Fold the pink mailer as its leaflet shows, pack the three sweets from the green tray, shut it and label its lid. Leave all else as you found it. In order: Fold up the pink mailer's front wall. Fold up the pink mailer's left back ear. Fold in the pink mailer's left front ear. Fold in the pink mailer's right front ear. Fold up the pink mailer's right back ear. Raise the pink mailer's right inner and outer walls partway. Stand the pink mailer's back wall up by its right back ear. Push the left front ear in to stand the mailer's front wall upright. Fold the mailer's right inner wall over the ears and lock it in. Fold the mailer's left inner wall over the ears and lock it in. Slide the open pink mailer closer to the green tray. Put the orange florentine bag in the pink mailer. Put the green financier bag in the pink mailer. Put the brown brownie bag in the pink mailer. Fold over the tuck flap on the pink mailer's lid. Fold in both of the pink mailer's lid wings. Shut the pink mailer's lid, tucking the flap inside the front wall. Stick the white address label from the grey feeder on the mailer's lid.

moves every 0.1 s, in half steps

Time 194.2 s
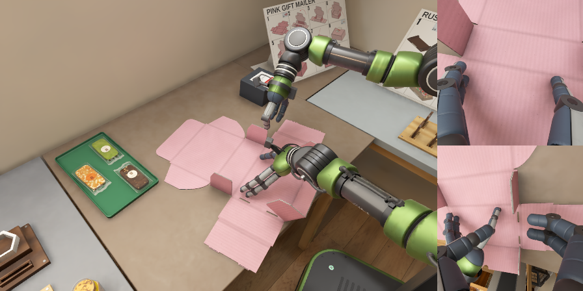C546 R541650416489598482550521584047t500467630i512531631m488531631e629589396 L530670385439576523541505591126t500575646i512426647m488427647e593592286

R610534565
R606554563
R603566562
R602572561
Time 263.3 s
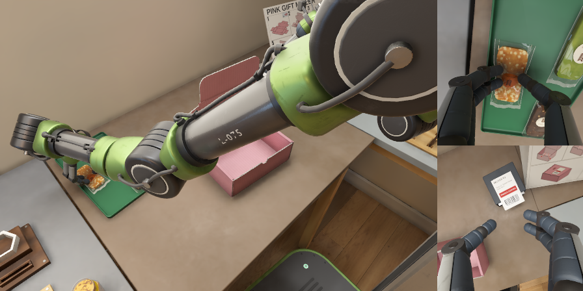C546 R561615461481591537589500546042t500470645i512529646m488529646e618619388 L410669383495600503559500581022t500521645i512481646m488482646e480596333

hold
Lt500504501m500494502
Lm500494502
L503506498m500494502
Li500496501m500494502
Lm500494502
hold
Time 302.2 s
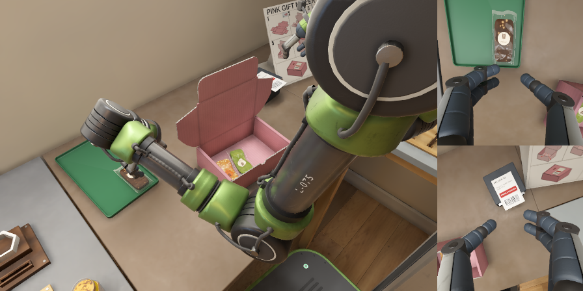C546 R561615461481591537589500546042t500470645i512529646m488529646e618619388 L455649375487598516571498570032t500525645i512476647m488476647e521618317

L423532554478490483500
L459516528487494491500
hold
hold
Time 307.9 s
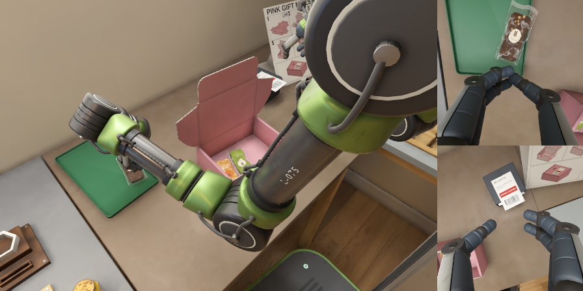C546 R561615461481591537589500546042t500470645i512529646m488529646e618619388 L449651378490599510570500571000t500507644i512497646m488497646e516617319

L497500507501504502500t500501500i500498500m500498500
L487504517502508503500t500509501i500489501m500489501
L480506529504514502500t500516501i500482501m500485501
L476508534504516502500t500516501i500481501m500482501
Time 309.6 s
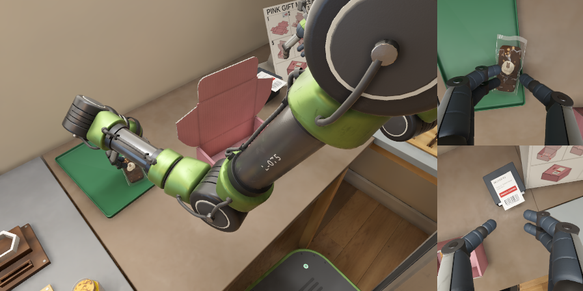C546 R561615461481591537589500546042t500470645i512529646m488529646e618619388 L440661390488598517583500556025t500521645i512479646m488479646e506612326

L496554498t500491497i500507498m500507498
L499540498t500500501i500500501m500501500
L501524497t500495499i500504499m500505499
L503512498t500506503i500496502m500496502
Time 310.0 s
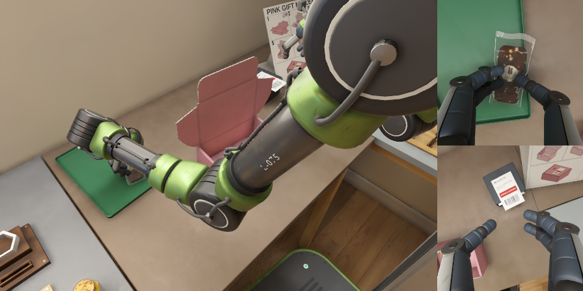C546 R561615461481591537589500546042t500470645i512529646m488529646e618619388 L439669390488598517583500556016t500516644i512483645m488484645e505612326

Lt500506502i500497501m500495502
Lt500508502m500494502
Lm500493502
Lt500506502m500493503
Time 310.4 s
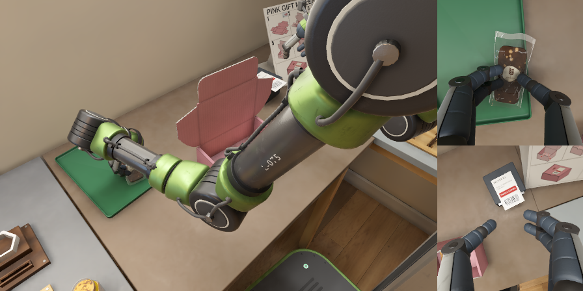C546 R561615461481591537589500546042t500470645i512529646m488529646e618619388 L439669390488598517583500556021t500520645i512480646m488483645e505612326

Lm500492503
Lm500492503
Lt500505501m500491503
L503504501t500506501
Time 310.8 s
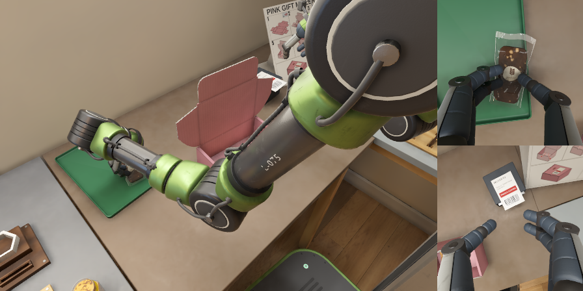C546 R561615461481591537589500546042t500470645i512529646m488529646e618619388 L439669390488598517583500556022t500521645i512480646m488482646e505612326

Lm500491503
Lm500490503
hold
Lm500490503
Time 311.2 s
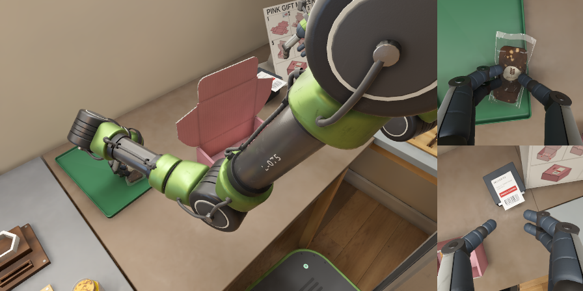C546 R561615461481591537589500546042t500470645i512529646m488529646e618619388 L439669390488598517583500557024t500521645i512480646m488481646e505612326

Lt500499501i500504500m500499502
L503506501t500496500m500503501
L503508501t500496500i500505500m500504500
Lt500495500i500505500m500505500
Lt500495500i500505500m500499500
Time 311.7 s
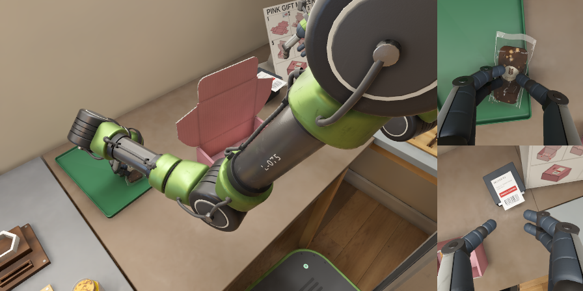C546 R561615461481591537589500546042t500470645i512529646m488529646e618619388 L439669390488598517583501556016t500517645i512485646m488482646e505612326

Lt500495500i500505500
Lt500495500i500505500
Lt500495500i500505500m500499501
Lt500494500i500505500m500498501
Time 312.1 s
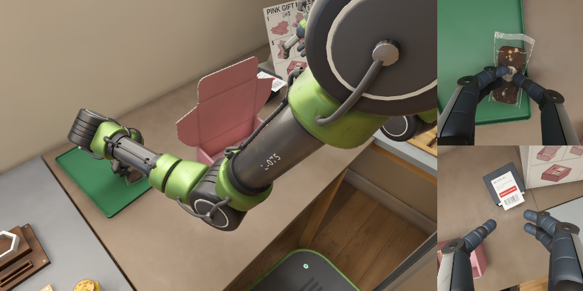C546 R561615461481591537589500546042t500470645i512529646m488529646e618619388 L439669390488598517583501556010t500512646i512489647m488481646e505612327

Lt500494500i500506500
Lt500496499i500507499
Lt500499499i500508499
Li500508499m500499501
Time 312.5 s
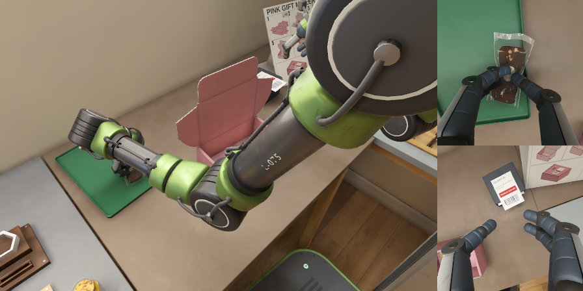C546 R561615461481591537589500546042t500470645i512529646m488529646e618619388 L439669390488598517583500556007t500510646i512492648m488480646e505612326

Lt500494498i500505497m500501500
L501504497t500492497i500505497m500501500
L502492499m500501500
L502474499t500494498
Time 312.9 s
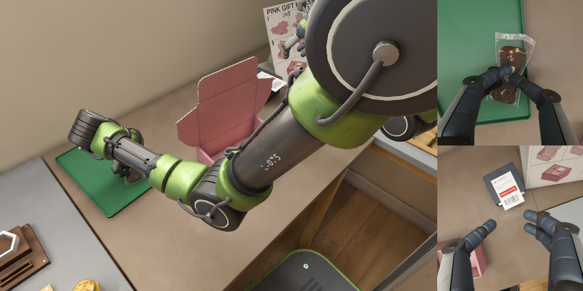C546 R561615461481591537589500546042t500470645i512529646m488529646e618619388 L439669390488598517583500556004t500508645i512494648m488481645e505612326

L502432499
L502398499
L503408498
L503444498
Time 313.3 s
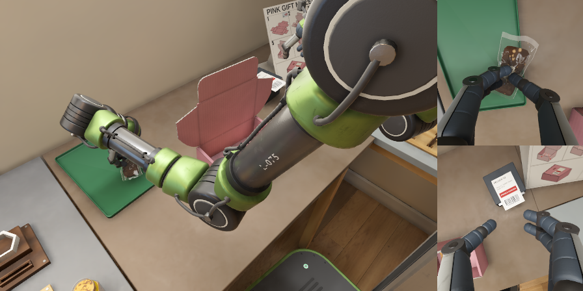C546 R561615461481591537589500546042t500470645i512529646m488529646e618619388 L439657390488598517583500556002t500506645i512493648m488481645e505612327

hold
hold
hold
hold
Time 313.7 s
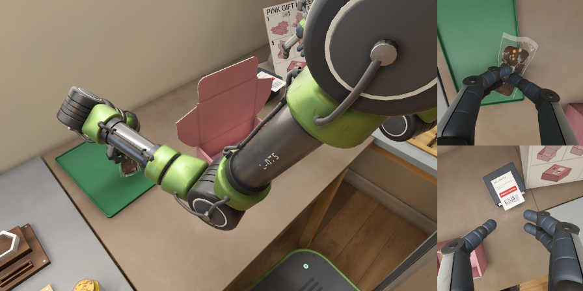C546 R561615461481591537589500546042t500470645i512529646m488529646e618619388 L439654390488598517583500556002t500506645i512493648m488481645e505612327

hold
hold
hold
hold
hold
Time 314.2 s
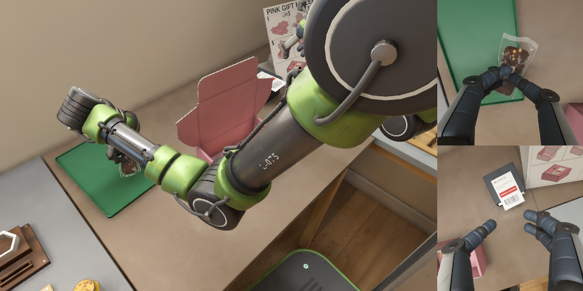C546 R561615461481591537589500546042t500470645i512529646m488529646e618619388 L439654390488598517583500556002t500506645i512494648m488481645e505612327

hold
hold
L521470489513500509500
L543442475525498517500
L569422456532496525500
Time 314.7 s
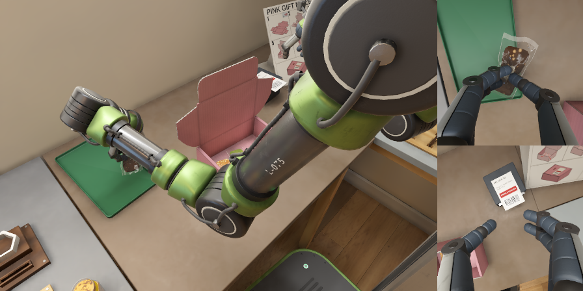C546 R561615461481591537589500546042t500470645i512529646m488529646e618619388 L442649388483596524582500557002t500506645i512493648m488481645e509614324

R503498498 L585422439532494525500
L596438423525494517500
L599458414519496512500
L599478406
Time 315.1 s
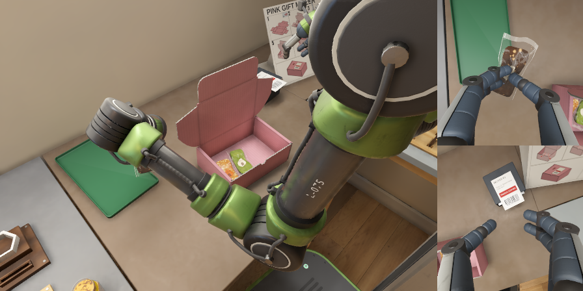C546 R561615461481591537589500546042t500470645i512529646m488529646e618619388 L457640377473589537581500559002t500506645i512493648m488481645e529619312

L603490409504498502500
L611498425499498498500
L621500452495498496500
L625502492494498494500
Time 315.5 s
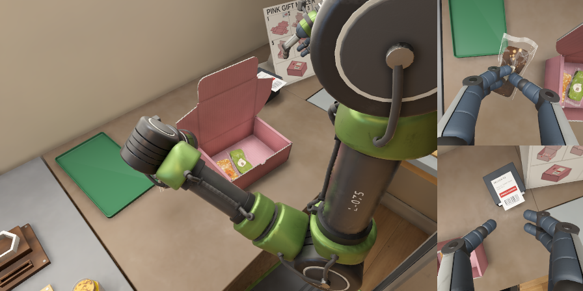C546 R561615461481591537589500546042t500470645i512529646m488529646e618619388 L475639366473589536580500560002t500506645i512494648m488481645e548619303

L625504530490500492500
L619506557490500492500
L616506571489500490500
L613506578489500490500
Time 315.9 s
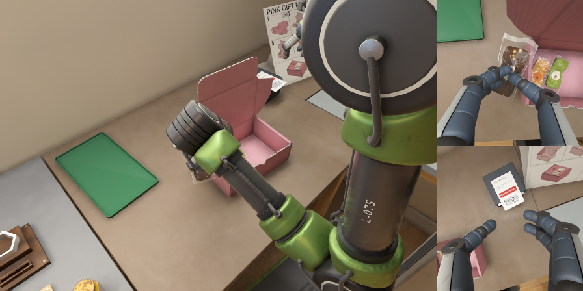C546 R561615461481591537589500546042t500470645i512529646m488529646e618618388 L494640374476592530580501560002t500506645i512494648m488481645e555617293

L614506579489500490500
L614506582490500492500
L614506582492500491500
L615506584492500491500
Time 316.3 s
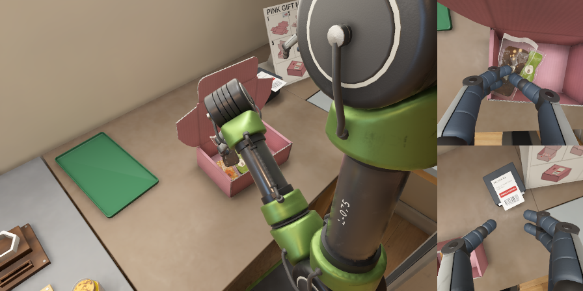C546 R561615461481591537589500546042t500470645i512529646m488529646e618618388 L512641387480595525579501561002t500506645i512494648m488481645e547617290

L615506584491500489500
L615504584489500490500
L607504579489500490500
L579502557
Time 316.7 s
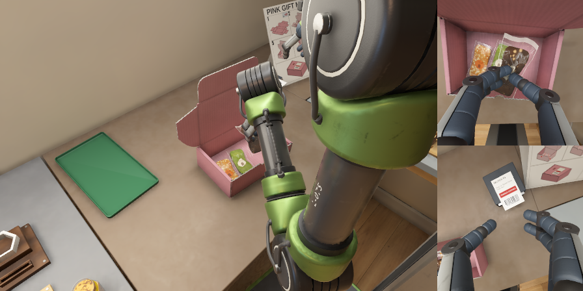C546 R561615461481591537589500546042t500470645i512529646m488529646e618619388 L530643401485597518579501561002t500506645i512493648m488481645e539619299

L545502530
L518500510
hold
hold
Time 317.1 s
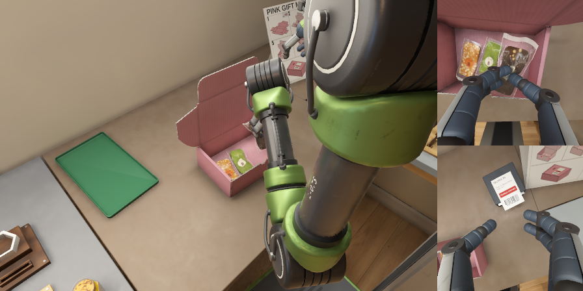C546 R561615461481591537589500546042t500470645i512529646m488529646e618619388 L534643403486597518579500561002t500506645i512493648m488481645e538619303

hold
hold
hold
hold
